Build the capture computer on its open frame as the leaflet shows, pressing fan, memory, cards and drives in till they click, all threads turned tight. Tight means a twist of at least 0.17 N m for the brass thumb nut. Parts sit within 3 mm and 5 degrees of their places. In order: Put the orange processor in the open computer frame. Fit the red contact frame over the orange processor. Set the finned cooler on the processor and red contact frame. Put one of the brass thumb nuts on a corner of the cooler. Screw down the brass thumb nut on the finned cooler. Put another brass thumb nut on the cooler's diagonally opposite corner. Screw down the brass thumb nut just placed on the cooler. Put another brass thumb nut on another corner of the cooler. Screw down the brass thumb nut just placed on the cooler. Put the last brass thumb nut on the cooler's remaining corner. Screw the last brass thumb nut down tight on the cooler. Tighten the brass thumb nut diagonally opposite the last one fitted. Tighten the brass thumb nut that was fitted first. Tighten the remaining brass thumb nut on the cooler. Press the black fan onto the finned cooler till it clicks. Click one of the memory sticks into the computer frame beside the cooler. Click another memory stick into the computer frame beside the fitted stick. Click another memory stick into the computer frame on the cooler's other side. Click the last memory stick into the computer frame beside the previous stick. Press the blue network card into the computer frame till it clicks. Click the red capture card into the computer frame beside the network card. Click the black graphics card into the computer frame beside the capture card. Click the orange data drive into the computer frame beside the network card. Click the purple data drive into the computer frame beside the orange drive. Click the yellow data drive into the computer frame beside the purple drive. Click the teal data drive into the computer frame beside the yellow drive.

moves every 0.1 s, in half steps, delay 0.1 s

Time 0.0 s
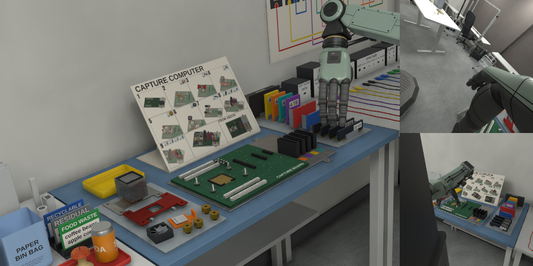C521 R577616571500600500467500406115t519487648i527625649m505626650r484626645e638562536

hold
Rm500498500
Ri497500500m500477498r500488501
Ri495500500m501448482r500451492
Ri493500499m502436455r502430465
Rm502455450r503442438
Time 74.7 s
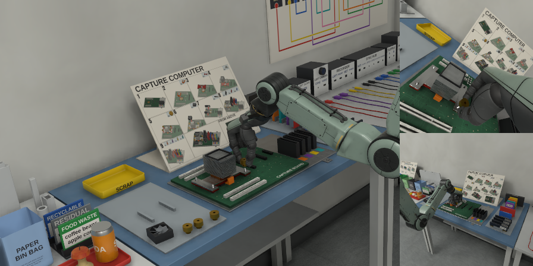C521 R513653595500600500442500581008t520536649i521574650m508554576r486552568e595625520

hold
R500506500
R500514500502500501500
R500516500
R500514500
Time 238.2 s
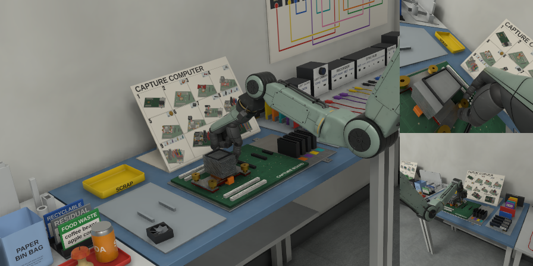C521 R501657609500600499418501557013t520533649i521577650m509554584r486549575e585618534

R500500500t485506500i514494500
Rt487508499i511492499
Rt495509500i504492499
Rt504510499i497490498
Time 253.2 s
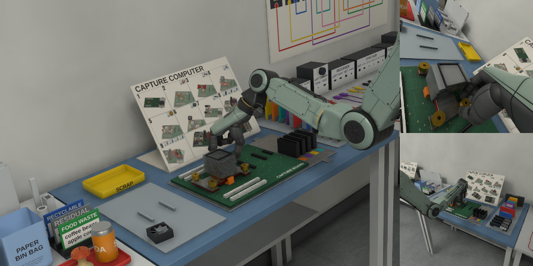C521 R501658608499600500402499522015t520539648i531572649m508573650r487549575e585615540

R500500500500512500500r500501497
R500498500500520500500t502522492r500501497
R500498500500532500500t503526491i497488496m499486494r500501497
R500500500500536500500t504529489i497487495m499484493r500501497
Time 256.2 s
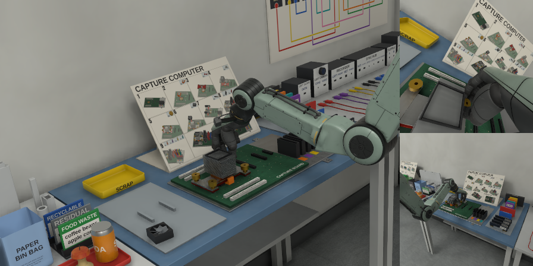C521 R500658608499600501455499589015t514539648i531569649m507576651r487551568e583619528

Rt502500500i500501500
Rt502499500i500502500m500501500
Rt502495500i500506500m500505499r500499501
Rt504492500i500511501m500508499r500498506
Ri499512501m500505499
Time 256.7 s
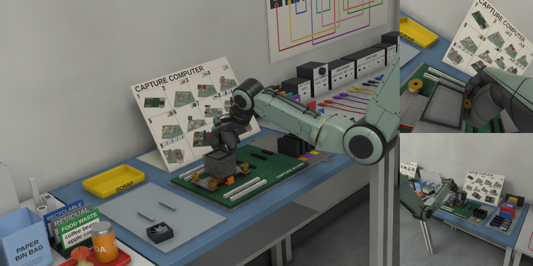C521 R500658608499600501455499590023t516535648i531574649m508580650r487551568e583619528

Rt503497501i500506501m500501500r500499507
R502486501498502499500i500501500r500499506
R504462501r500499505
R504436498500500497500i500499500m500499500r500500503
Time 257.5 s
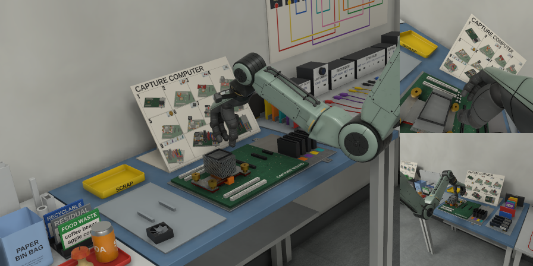C521 R502638604500600501451499587032t519530649i531582650m508582650r487548580e581618530

R521462431507468495500
R523478428507466495500
R522488427507464495500
R518492432507464495500
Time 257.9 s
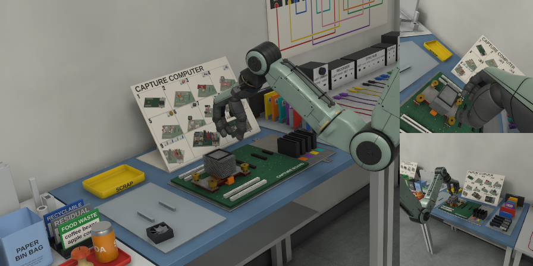C521 R507630589502600508431495573032t519530649i531581650m508582650r487548580e586621524

R511492439507466495500
R505492447507466495500
R497490456505464494500
R490492465505464494500
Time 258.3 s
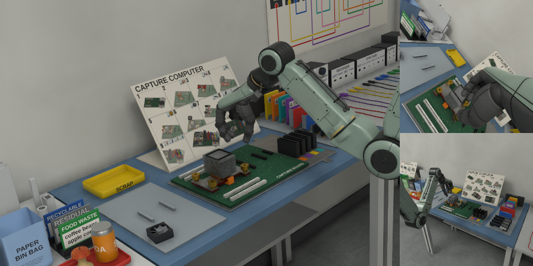C521 R509628577502599515415494552032t519530649i531581650m508582650r487548580e591624518

R483490473507466495500
R477490481505466497500
R469490490505466497500
R463492498508466496500
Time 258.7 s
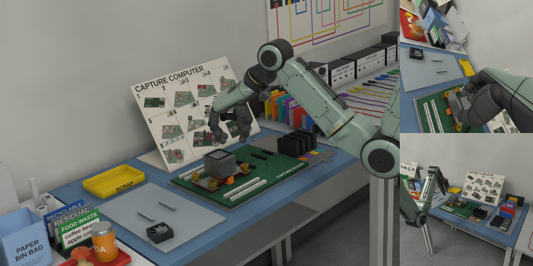C521 R504626572501598520404496527032t519530649i531581650m508582650r487548580e590624519

R459490502508466496500
R456494505505466497500
R458502507505466497500
R465520505505472497500
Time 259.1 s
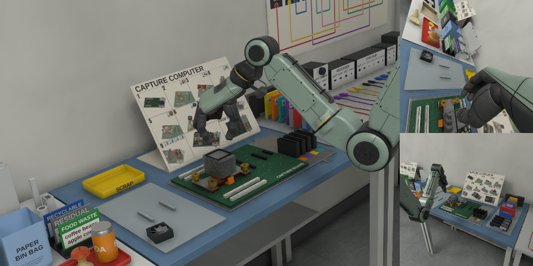C521 R495624573498597526400498500032t519530649i531581650m508582650r487548580e583621523

R473542504504478498500
R482566503503486500500
R492588501502492501500
R497598500
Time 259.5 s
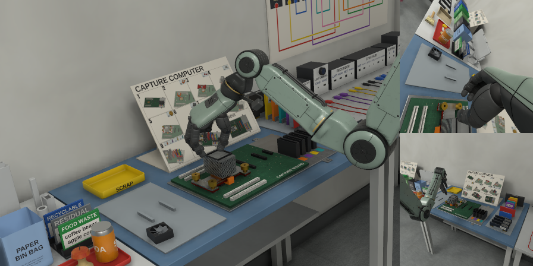C521 R489635574496596528401500486032t519530649i531581650m508582650r487548580e582620524

R500598500
R501582498
R501562498
R501536498
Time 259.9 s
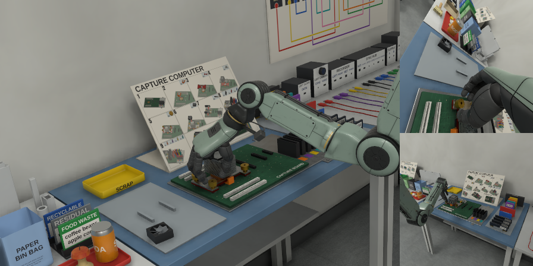C521 R489655574496596528401500485032t519530649i531581650m508582650r487548580e588623520

hold
hold
Rm500499500
Rt500504500i500497500m500496500
Rt500508500i500493500m500493500
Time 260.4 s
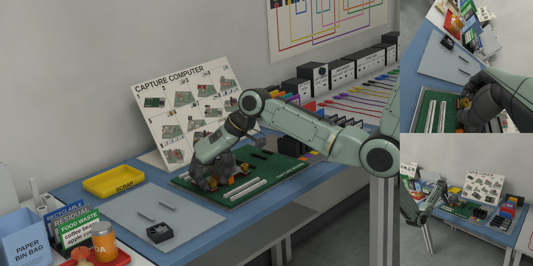C521 R489658573495596529401500485032t519530649i531581650m508581650r487548580e589624519

Rt500510500i500490500m500490500
Rt500510500m500498500
Rt501505498i499498499m500497498r500500499
Rt502516493i498493496m499491495r500500497
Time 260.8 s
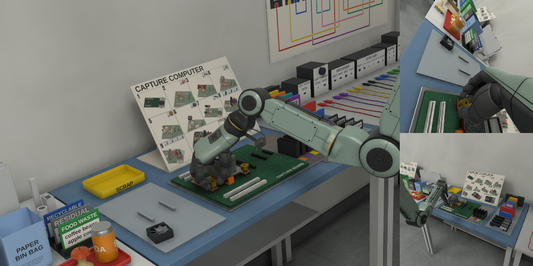C521 R489657573495596529401499485017t519539649i531575651m508576651r487548580e589624519

Rt504527487i497487494m499485492r500500496
Rt504528488i498485494m499484492r500500496
Rt504528489i498484495m499483493r500500496
Rr500500497
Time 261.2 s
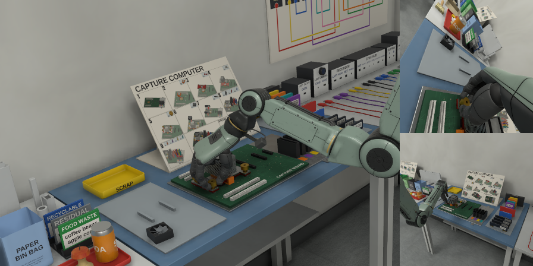C521 R489658573495596528401500485014t519542647i531575649m508575649r487548576e590624519

Ri497485495r500500497
Rt504528488r500501497
hold
R502498501500504500500r500501497
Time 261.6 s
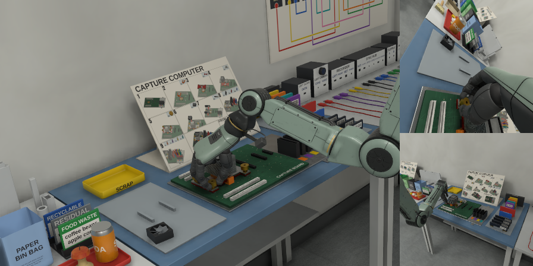C521 R489658573495596528401500485013t519542647i531573649m507574649r487549572e589624519

R500498503500506500500
R499498502503516500500
R499498502502528501500r500502499
R499498502500536500500
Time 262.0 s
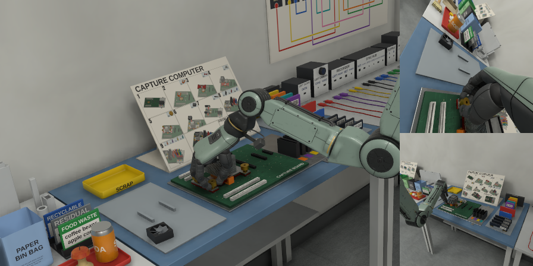C521 R489658573497596529400500490013t518542647i531573649m507574649r487550569e590624518

R497498503500538500500
R497498503500538500500
R499498504503540500500
R499498504503540500500
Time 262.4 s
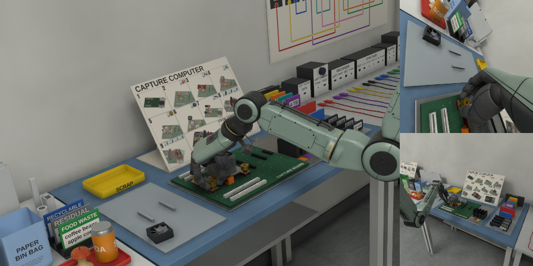C521 R489658573504596528401500517013t516541647i531572649m507575649r487551568e589624516

R499498504501538498500t508529488r499500499
R501498506500538500500
R501498506500540500500
R501498506501540498500
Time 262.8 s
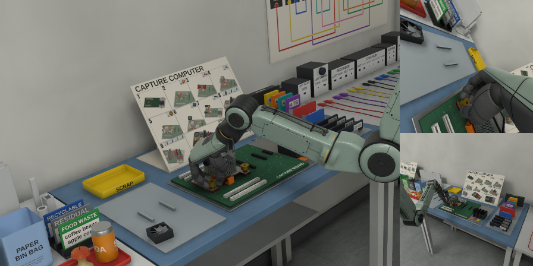C521 R488658573512596526410499543014t516541647i532572649m507575650r486552567e587624514

R501498508501540498500t510529489i497488496m500484493
R502498507501528498500t505514496i498495499m500492497
R503498505501508498500t501500500i500501500m499500500
R503498503501496498500m500503501
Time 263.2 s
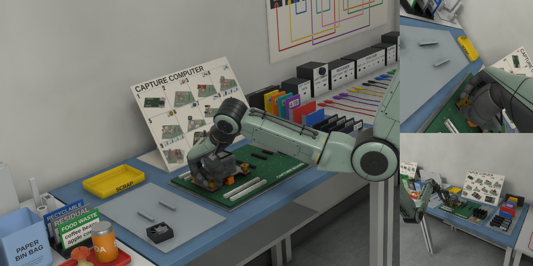C521 R488658573518596522423500564014t516540648i532572649m507573649r486551567e582622514

R504500501501492498500t500500499i500500499
R503500500500492500500m500503500
R502500501500492500500t500499500i500500499
R502500501500490500500t500495500i500504500m500505500r500499501
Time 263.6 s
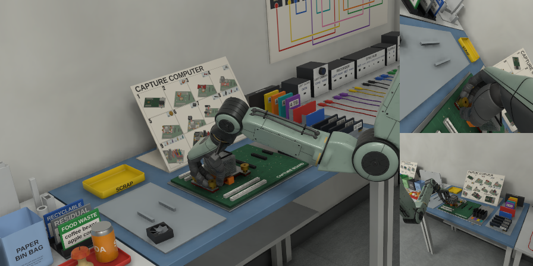C521 R489658574517596523420499560019t516538647i532575649m507576650r486551567e583622514

R503500500500490500500t502492501i499507501r500498506
R501500498500484500500t503494501i498507501m501503500
R501500498500474500500i499503501r501499507
R503500500500466500500i500499500r501499507
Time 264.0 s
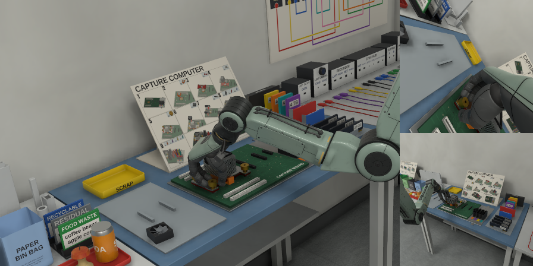C521 R489657574515596525415499553031t517531648i531581649m507581650r486549572e585623514

R503500500500464500500t501500500
R503500500500464500500i500499500
R503500500500464500500r500500501
R503500500499464502500r500500501
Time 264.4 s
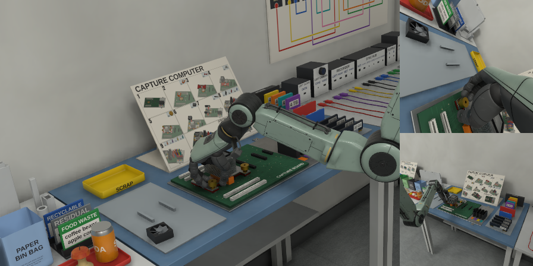C521 R489657574508595529404500528031t519531648i531581650m508581650r487548579e588624515

R504500501497464500500
R504502501498466499500t501503500i500497500m500496500
R502500501500470500500t501507500i500493500m500493500
R500500500500478500500t500510500i500490500m500490500
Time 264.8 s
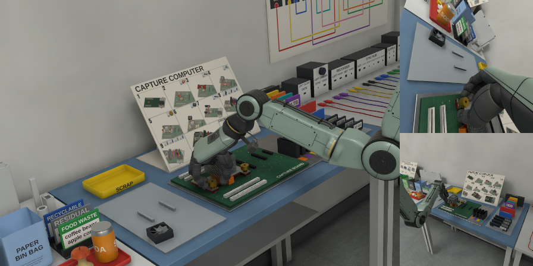C521 R489658574500596529400500501030t519531648i531580650m508580650r487548580e590624517

R500500500500486500500t500510500i500498500m500495500
R503500500500490500500t500501499i499499499m500499499
R503502500498492499500t501511495i498494497m500495496r500500497
R503502500498492499500t502523490i497486495m499487493r500500496
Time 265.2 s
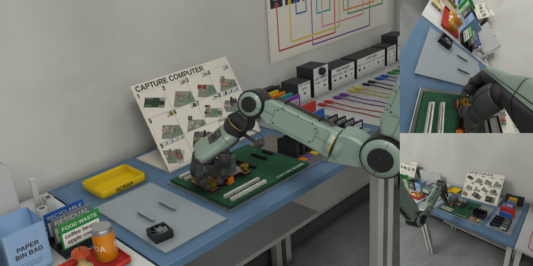C521 R489657574496595529401499488018t520539649i531576650m508575651r487548580e590624519

R501500498500492500500t503527488i498484494m499485492
Rt503526490r500500497
R501498498500502500500t502527490i498483495m500485494r500500497
R501498498500508500500r500500497
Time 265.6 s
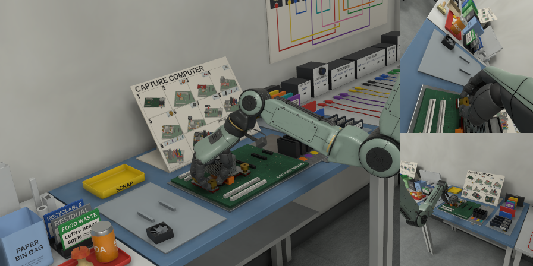C521 R489658574494596529402500483013t521542647i531575649m507574649r487549575e589624520

R501498498500510500500t502526489r500501497
R498500499500516500500i497483494r500501497
R498500499500528500500
R498498499500534500500t502527489r500501497
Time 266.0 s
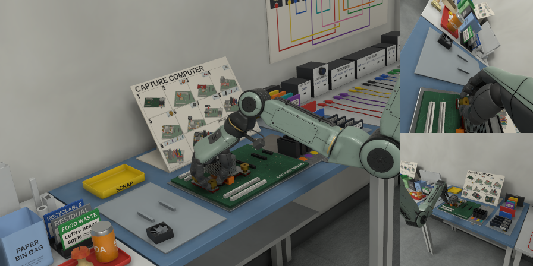C521 R489658574497596529400499491013t520542647i532574650m507573649r487549571e590624519

R498498499501536498500t503524491i497486495m500487494
R499498502501538498500t504522492i497488496m500488495r500501498
R499498502500538500500t505518494i497491497m500490496r499501498
R500498503500536500500t507522492i497490497m500488495
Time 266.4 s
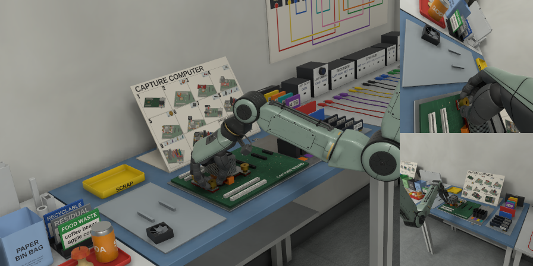C521 R489658573505596528402500518013t516541647i532572649m508573649r487550568e589624516

R500498503501536498500t509525490i497489496m499486494
R499498504503538500500t510528488i497487495m499484492r500501500
R501498506503540500500t511528488
R501498506501540498500t512531487i496486495m499481492
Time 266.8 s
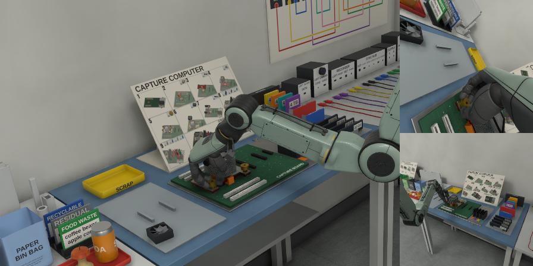C521 R488658573512596526410500543012t514541647i532571648m508574649r486551567e586623514

R502498507501538498500t513531488
R502498507501528498500
R505498507501516498500t515532487
hold
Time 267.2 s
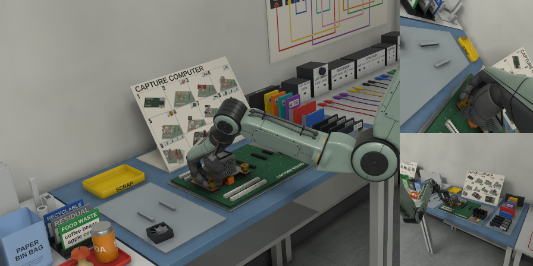C521 R488658573518596522423500564012t513541647i532570648m507574650r486552567e582622514

hold
R502498501500500500500t517533487
hold
hold
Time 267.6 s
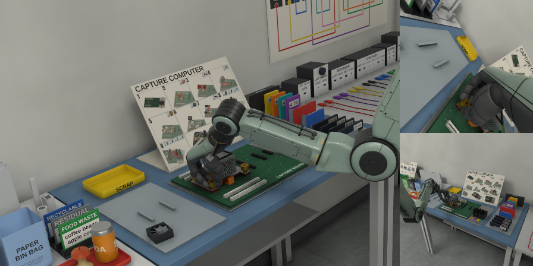C521 R488658573518596522424499565012t513540647i531569648m507574650r486552567e582622514

Rt518533486
R500500500500500500500
hold
Rt519534485
